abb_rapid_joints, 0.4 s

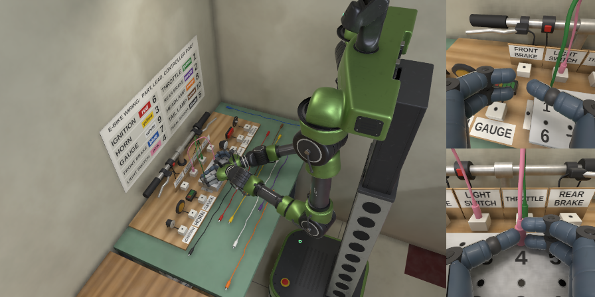R joints -19 -3 74 109 -22 -22, 607 -48 59, 98 -1 -18, 1 -100 8, 2, tips 0 -9 127, 12 10 131, -12 11 132. L joints -16 -12 102 31 -29 66, 580 108 120, 89 19 -42, 15 -98 -13, 12, tips 0 15 130, 12 -14 131, -12 -15 130. Torso joints 704. Base. Camera -38 996 1390, 34 -61 -72, -90 -43 -7
T_ROB_R: MoveAbsJ [-18.7,-3.4,73.6,109.3,-22.4,-22.0], vmax, fine, tool0;
T_ROB_R: g_MoveTo 2.4;
T_ROB_R: Set_thumb [0.0,-9.2,126.8];
T_ROB_R: Set_index [11.5,9.5,130.8];
T_ROB_R: Set_middle [-11.5,11.0,131.8];
T_ROB_L: MoveAbsJ [-16.3,-11.7,102.1,31.3,-28.6,66.3], vmax, fine, tool0;
T_ROB_L: g_MoveTo 12.3;
T_ROB_L: Set_thumb [0.0,15.2,129.6];
T_ROB_L: Set_index [11.5,-13.8,130.7];
T_ROB_L: Set_middle [-11.5,-14.5,130.3];
Set_torso [703.9];
Set_base [0.0,0.0,0.0];

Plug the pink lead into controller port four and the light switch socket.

T_ROB_R: MoveAbsJ [-18.7,-3.2,71.4,112.4,-22.8,-25.2], vmax, fine, tool0;
T_ROB_R: g_MoveTo 0.0;
T_ROB_R: Set_thumb [0.0,4.7,118.0];
T_ROB_R: Set_index [11.5,-3.5,122.9];
T_ROB_R: Set_middle [-11.5,-4.1,122.8];
T_ROB_L: MoveAbsJ [-16.3,-11.6,102.1,31.2,-28.8,66.4], vmax, fine, tool0;
T_ROB_L: Set_thumb [0.0,15.6,129.4];
T_ROB_L: Set_index [11.5,-14.4,130.6];
T_ROB_L: Set_middle [-11.5,-14.3,130.5];
